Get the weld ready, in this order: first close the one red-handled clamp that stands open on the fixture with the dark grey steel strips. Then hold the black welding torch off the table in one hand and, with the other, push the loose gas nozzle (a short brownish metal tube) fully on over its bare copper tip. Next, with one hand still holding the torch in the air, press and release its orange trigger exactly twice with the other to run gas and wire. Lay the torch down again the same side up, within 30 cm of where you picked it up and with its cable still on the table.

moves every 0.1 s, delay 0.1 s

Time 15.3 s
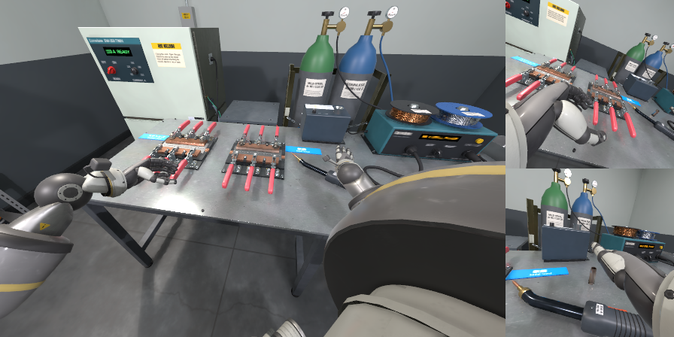C540 R589610394483573566576467556023t546587563i522616586m503629585r485621582l466604570e594598274 L448581338585547523526499403050t513492605i518429605m503429605r490429602l477427592e404583231 E464540

R539496510499513511500e501495513 L508517505500502499500
R538497511500513511500e500496515 L506513503500502500500
R537499512499513511500e498496518 L503509502
R530502515499513510500e494496522 L501504501
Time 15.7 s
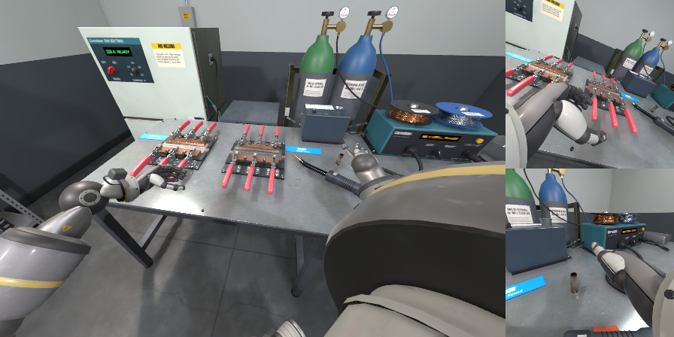C540 R607608399484571569590483539024t546587563i522618585m503629585r485621582l466604570e594595281 L450587340586547521524500403050t513492605i518429605m503429605r490429602l477427592e406586232 E464540

R523507517499513510500e490497525
R514512518499511509500e487499525
R505514518499509507500e485499523
R500512514500507505500e487499518
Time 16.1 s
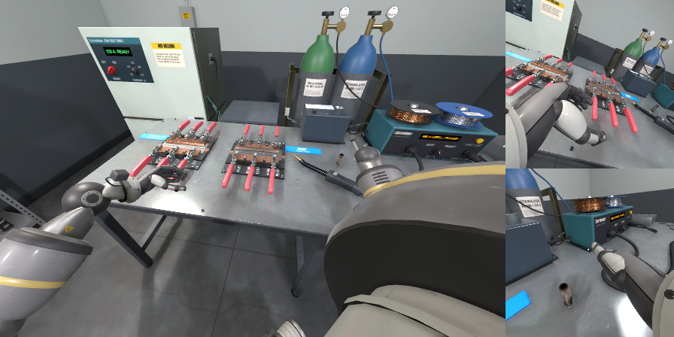C540 R613613406485570570597497523024t546587563i522618585m503629585r485621582l466604570e589594292 L450587340586547521524500403050t513492605i518429605m503429605r490429602l477427592e407586232 E464540

R499509509500505503500
R499506505500502502500
hold
hold
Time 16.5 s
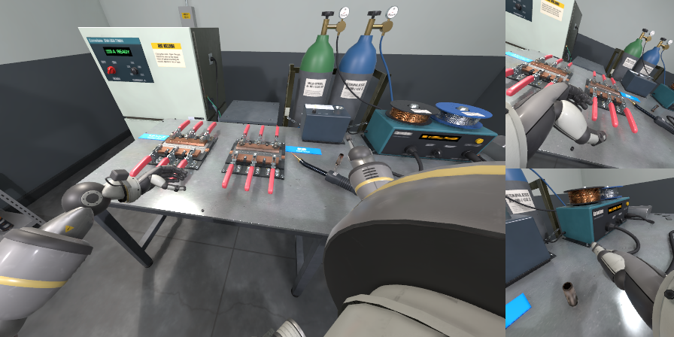C540 R613616409486569571598500519024t546587563i522618585m503629585r485621582l466604570e586594295 L450587340586547521524500403050t513492605i518429605m503429605r490429602l477427592e407586232 E464540

L500500500
Ri500499500
Ri501502497
Rt501500500i500499500
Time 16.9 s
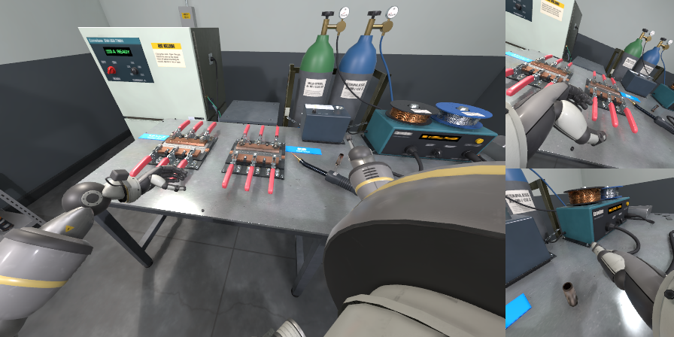C540 R613616409486569571598500519023t546587563i522617586m503629585r485621582l466604570e586594295 L450587340586547521524500403050t513492605i518429605m503429605r490429602l477427592e407586232 E464540

Rt514488506i499495504m500496504r500499501
Rt519465522i497485512m500486512r501493507l501498502
Rt506440535i497480514m500472517r503484514l504494507
Rt472424536i497480511m500469514r503479516l507489512
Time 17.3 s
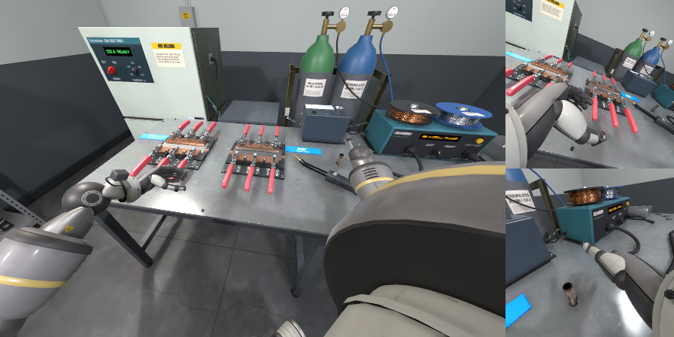C540 R613616409486569571598500519037t565559581i519602598m503615597r486615588l468602573e586594295 L450587340586547521524500403050t513492605i518429605m503429605r490429602l477427592e406586233 E464540

Rt453432523m500477509r503476513l508487512
Rt460459508m500486503r502485507l506491507
Rt478478498r501490504l503496503
Rt490491498m500497500l501497502
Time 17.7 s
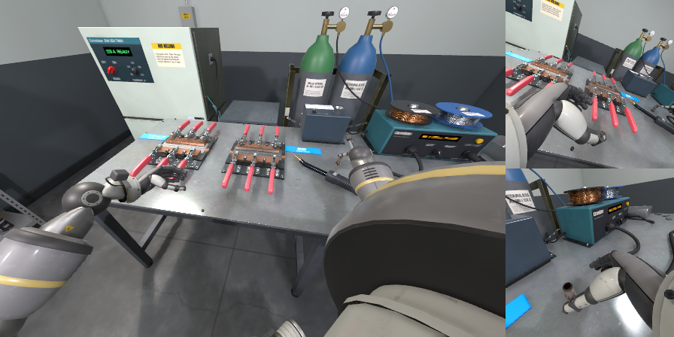C540 R613616409486569571598500519080t519494605i517586605m503590605r489592601l475590584e586594295 L450587340586547521524500403050t513492605i518429605m503429605r490429602l477427592e406586233 E464540

R500501501t493502500i500499500m500497500r500495501l501496503
R500502502t496508501i500495500m500494500r500493500l501494504
R499503503500501500500t498512501i500493500m500491500r500491500l501493504
R499505505i500494499m500489500r500490500l501492504
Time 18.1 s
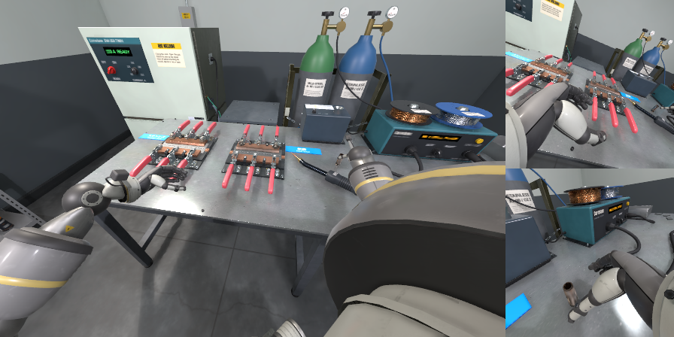C540 R613616410486569571598500519072t513497605i517580607m504584605r489584602l476584588e586594296 L450587340586547521524500403050t513492605i518429605m503429605r490429602l477427592e406586233 E464540

R498508507t500506500m500489500r500489500l501491504
R498509509t500503499i500495499m500489500r500489500l501490503
R498509509t500503498i500493500m500489500r500489500l500490501
R498508509t500506499i500490500m500490500r500493500l500495500
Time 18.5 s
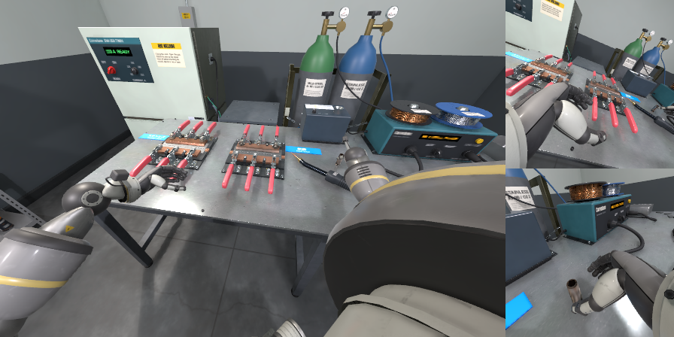C540 R612620414487569571598500518055t513504605i517573606m504571605r489571602l477572592e583593300 L450587340586547521524500403050t513492605i518429605m503429605r490429602l477427592e407586233 E464540

R498508508t500509500i500494500m500495500r500495500l500497500
R499508507t500504500i500496500m500496500r500496500l500496500
R499507507t500504500i500497500
R498506507t500504500
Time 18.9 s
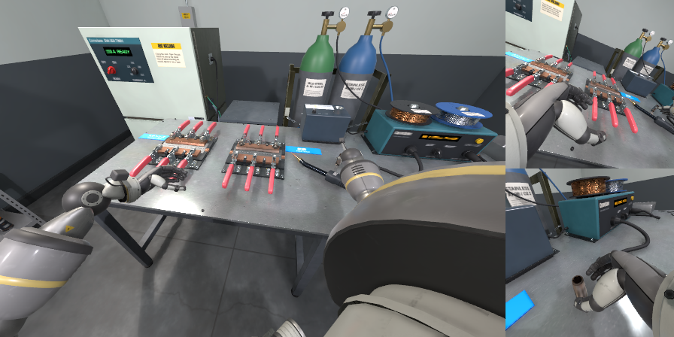C540 R611624417487569571598500519041t513511605i517566606m504564605r489565602l477566592e581592304 L450587340586547521524500403050t513492605i518429605m503429605r490429602l477427592e406586233 E464540

R499506506
R499506505t499500500
R499504504t500501500
R499502503
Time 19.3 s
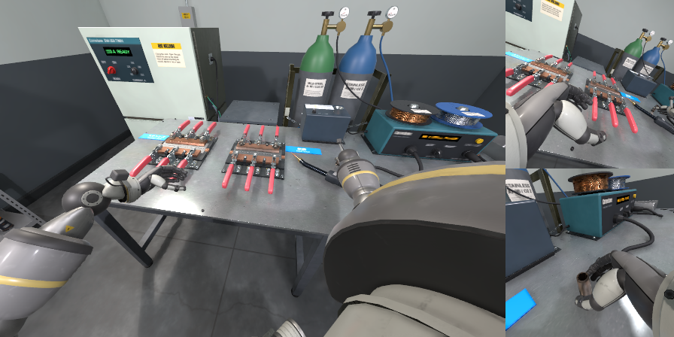C540 R611626420487569571598500519037t513514605i517564606m504563605r490564602l477566592e579591306 L450587340586547521524500403050t513492605i518429605m503429605r490429602l477427592e406586233 E464540

R500501501
Rt500501500
Rt500501500i500498500m500499500r500499500l500499500
Rt500504500i500495500m500496500r500495500l500496500
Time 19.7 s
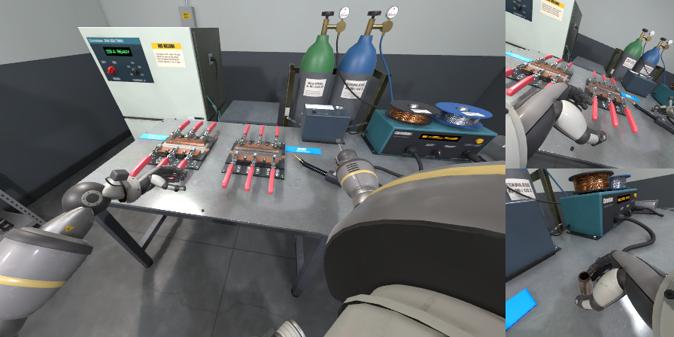C540 R611626420487569571598500518036t513515605i517564606m504563605r490564602l477565592e578591307 L450587340586547521524500403050t513492605i518429605m503429605r490429602l477427592e406586233 E464540

Rt500505500i500494500m500495500r500495500l500495500
Rt500505500i500494500m500495500r500495500l500495500
Rt500505500i500494500m500495500r500494500l500495500
Rt500505500i500494500m500495500r500495500l500495500
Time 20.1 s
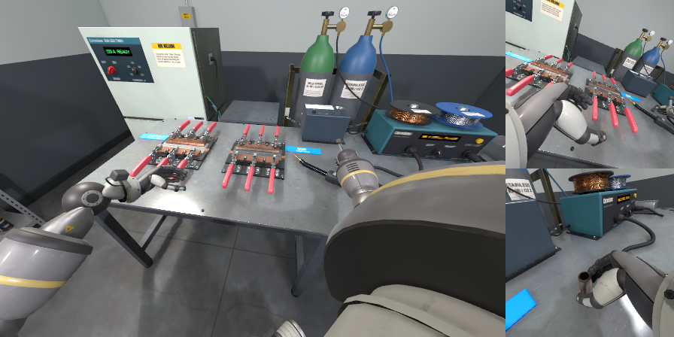C540 R611626420487569571598500518024t513520605i517557606m504557605r490558602l477559592e578591307 L450587340586547521524500403050t513492605i518429605m503429605r490429602l477427592e406586233 E464540

Rt500505500i500494500m500495500r500494500l500495500
Rt500505500m500495500r500494500l500495500
Rt500502499i500497499m500500499r500494500l500494500
Rt500507498i500496498m500499499l500495500
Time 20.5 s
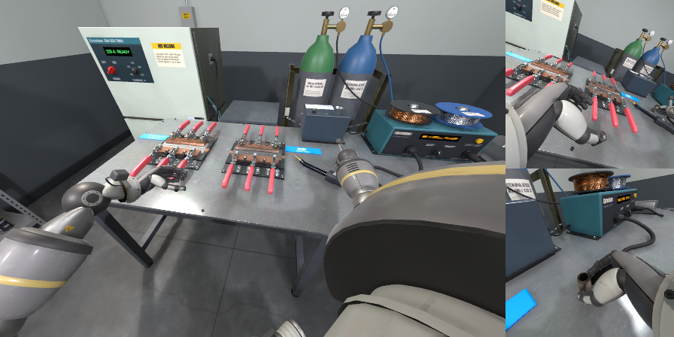C540 R611626420487569571598500518019t513522605i517553606m504554606r489550602l477553592e578591307 L450587340586547521524500403050t513492605i518429605m503429605r490429602l477427592e406586233 E464540

Rt501512497i500494498m500498499
Rt501513496i500493498m500497499
hold
Ri500491498m500496499r500499500l500499500
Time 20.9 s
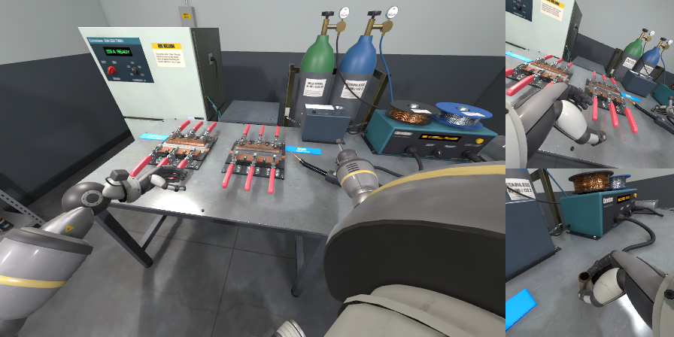C540 R611626420487569571598500518017t513524604i518554606m503554605r490548602l477550592e578591307 L450587340586547521524500403050t513492605i518429605m503429605r490429602l477427592e406586233 E464540

Rt500511497
hold
hold
hold
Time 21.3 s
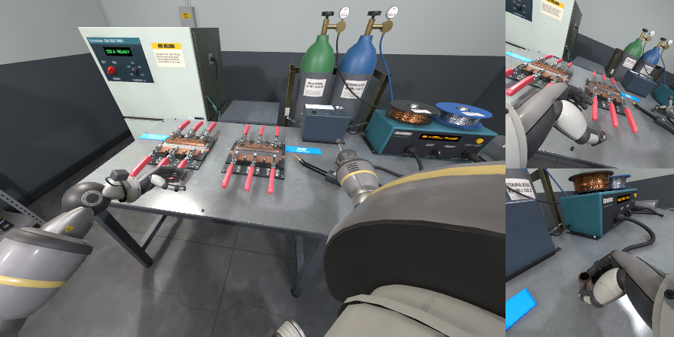C540 R611626420487569571598500518017t513524604i518553606m503554605r490547602l477549592e578591307 L450587340586547521524500403050t513492605i518429605m503429605r490429602l477427592e406586233 E464540

hold
hold
hold
hold
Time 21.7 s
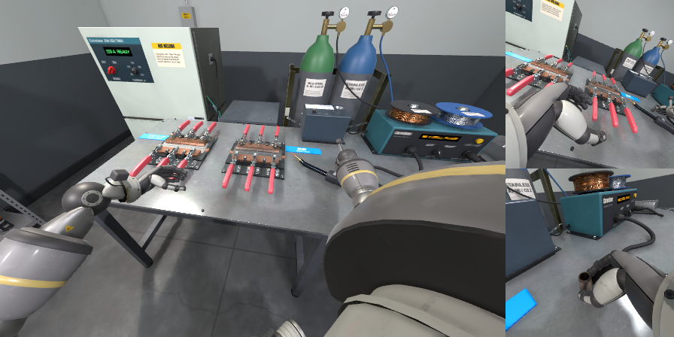C540 R611626420487569571598500518017t513524604i518553606m503554605r490547602l477549592e578591307 L450587340586547521524500403050t513492605i518429605m503429605r490429602l477427592e406586233 E464540

R500496500
R500490500
R500482500
R500475500t502512497i499492497
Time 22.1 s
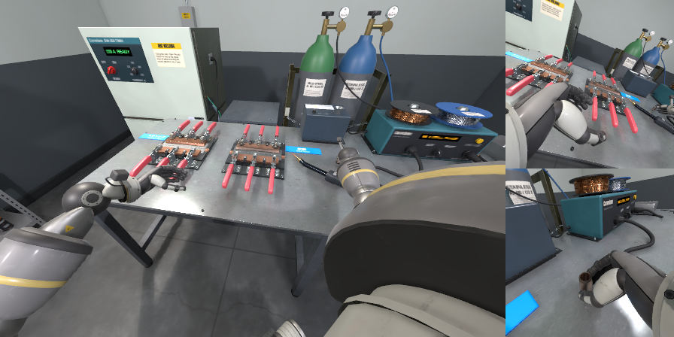C540 R611622420487569571598500518017t512524604i518553606m503554605r490547602l477549592e579591306 L450587340586547521524500403050t513492605i518429605m503429605r490429602l477427592e406586232 E464540

R499469499
R496467498e510496497
R489472493499499500500
R481480488499498500500
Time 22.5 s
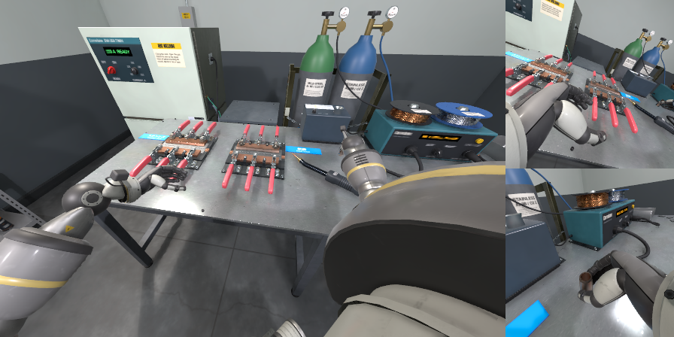C540 R608608418486570570598500519017t513524604i518553606m503554605r490547602l477549592e583590304 L450587340586547521524500403050t513492605i518429605m503429605r490429602l477427592e406586232 E464540

R471487482500496500500
R463494476500495500500
R459498473500495500500e496519476
R457499472500495500500e495517476
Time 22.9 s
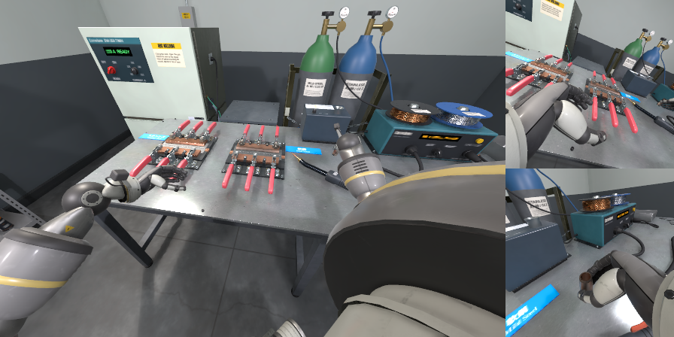C540 R593605408482570569597500525017t513524604i518553606m503554605r490547602l477549592e582597295 L450587340586547521524500403050t513492605i518429605m503429605r490429602l477427592e406586232 E464540

R456500472500495500500e493516477
R455500472500494500500e492515479
R455501472500494500500e491514480
R456500472500494500500e491512481
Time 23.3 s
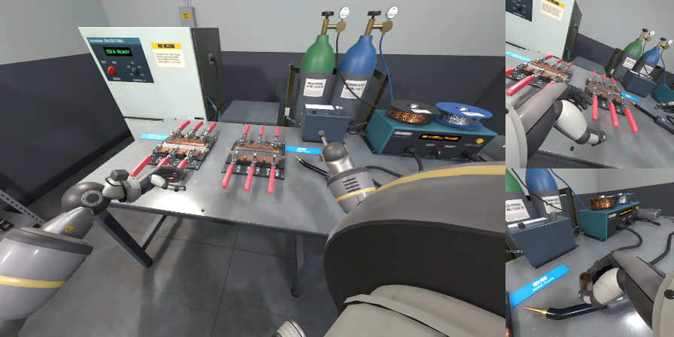C540 R573605395476570568594500533017t513524604i518553606m503554605r490547602l477549592e578604285 L450587340586547521524500403050t513492605i518429605m503429605r490429602l477427592e407586232 E464540

R456499472500495501500e490511483
R456500472500495501500e489510484
R455501473500494500500e488510485
R455501472500494500500e487509486
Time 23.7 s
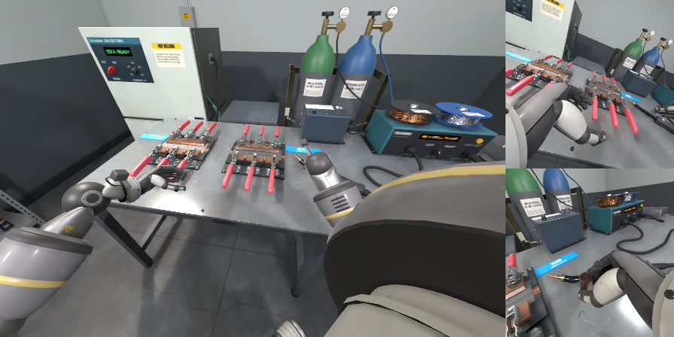C540 R553605383471570566591500541017t513524604i518553606m503554605r490547602l477549592e574609278 L450587340586547521524500403050t513492605i518429605m503429605r490429602l477427592e407586233 E464540

R456500472500494500500e486509487
R456499472500495500500e485508489
R456500472500495500500e484507489
R456500472500494500500e483507490
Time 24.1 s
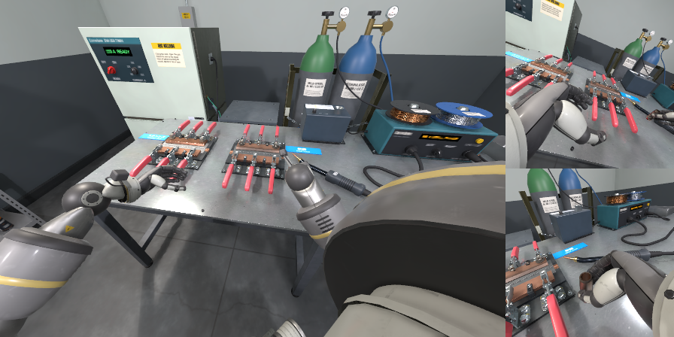C540 R533605370466570563588500548017t513524604i518552606m503554605r490547602l477549592e567613272 L450587340586547521524500403050t513492605i518429605m503429605r490429602l477427592e407586232 E464540

R456500472499494500500m500495498e482507490
R456500473500495500500e481506491
R460503475500495500500e483505490
R466508478500495500500e486505489
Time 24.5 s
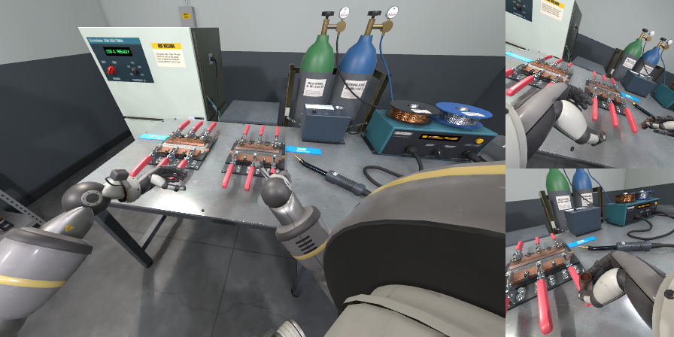C540 R514605358461570560584500555017t513524604i518552605m503553605r490547602l477549592e559615268 L450587340586547521524500403050t513492605i518429605m503429605r490429602l477427592e407586233 E464540

R475514484500497501500e496502491
R483521489500498501500e506499494
R492525495e513497497
R498528498e512498495
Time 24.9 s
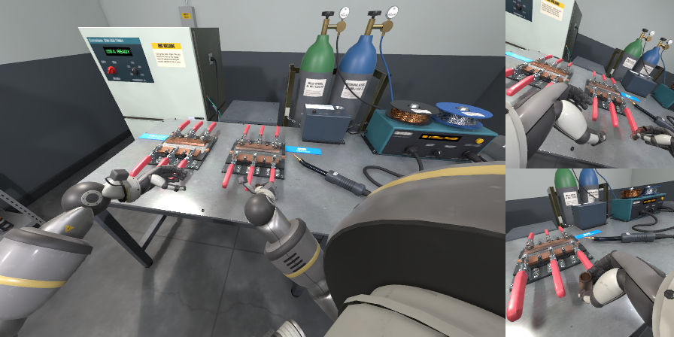C540 R506614352458569559582500558017t513524604i518552605m503553605r490547602l477549592e560615265 L450587340586547521524500403050t513492605i518429605m503429605r490429602l477427592e406586233 E464540

R500526500
R500521500
R500514499
R500510500
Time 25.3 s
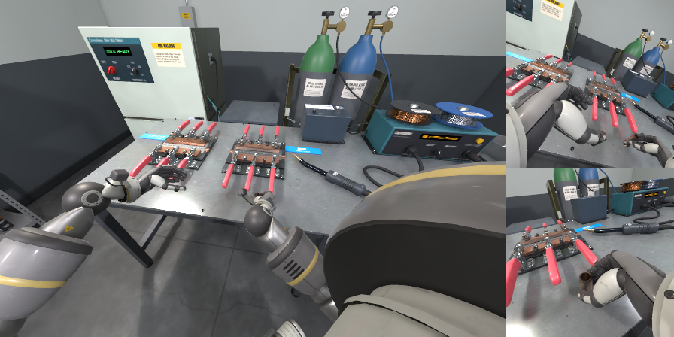C540 R506623352458569559582500558017t513524604i518552605m503553605r490547602l477549592e562615262 L450587340586547521524500403050t513492605i518429605m503429605r490429602l477427592e406586232 E464540

R500507500
R500505500
R501503500
R501502500
